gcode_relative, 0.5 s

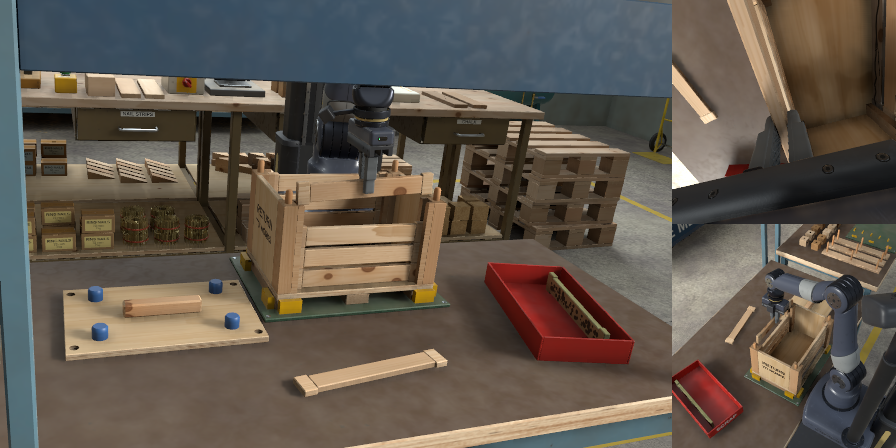R 454 -92 244, 0 5 -100, -100 -1 0, 11. Base. Camera 1649 -642 635, -87 36 -34, 35 93 10

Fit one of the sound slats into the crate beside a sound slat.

G91 G1 X0.3 Y-3.7 Z-11.0 A-2.9 B0.4 C0.0 S0.3
M100 (base) 0.0 0.2 0.0
